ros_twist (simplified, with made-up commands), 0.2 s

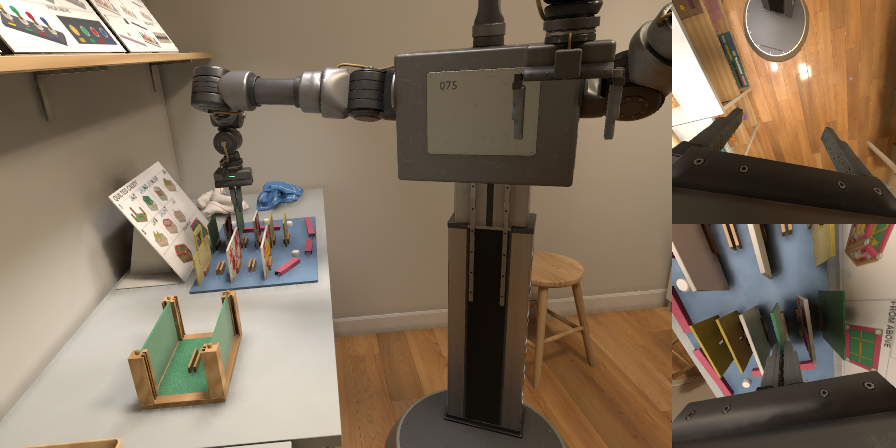R -22 -750 135, 0 0 -100, 47 -88 0, 3. L 356 149 439, 0 0 -100, 0 100 0, 110. Base. Camera 1134 149 576, -84 -41 -34, -41 91 -8

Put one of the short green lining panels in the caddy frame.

right_twist: {linear: {x: 0.012, y: 0.003, z: 0.161}, angular: {x: 0.00, y: 0.00, z: 0.00}}
right_gripper: {position: 0.000}
left_twist: {linear: {x: 0.000, y: 0.000, z: 0.000}, angular: {x: 0.00, y: 0.00, z: 0.00}}
left_gripper: {position: 0.110}
cmd_vel: {linear: {x: 0.000, y: 0.000}, angular: {z: 0.00}}
